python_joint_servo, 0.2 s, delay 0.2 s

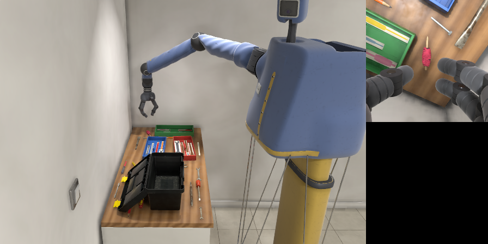R joints 106 69 -146 61 -56 24 71, 636 -944 176, -1 1 -100, 96 27 0, 30, tips 0 -30 176, 15 23 177, -15 23 177. Torso joints 904. Base. Camera 718 1294 1061, -14 -91 -39, -99 15 1
arm.servo_j([1.849, 1.199, -2.541, 1.064, -0.971, 0.415, 1.237])
arm.gripper.move(0.030)
arm.move_thumb(0.000, -0.030, 0.176)
arm.move_index(0.015, 0.023, 0.177)
arm.move_middle(-0.015, 0.023, 0.177)
torso.move(0.904)
base.move(0.000, 0.000, 0.000)

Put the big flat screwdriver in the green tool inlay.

arm.servo_j([1.616, 1.130, -2.508, 0.931, -0.786, 0.498, 1.276])
arm.gripper.move(0.022)
arm.move_thumb(0.000, -0.024, 0.176)
arm.move_index(0.015, 0.022, 0.177)
arm.move_middle(-0.015, 0.022, 0.177)
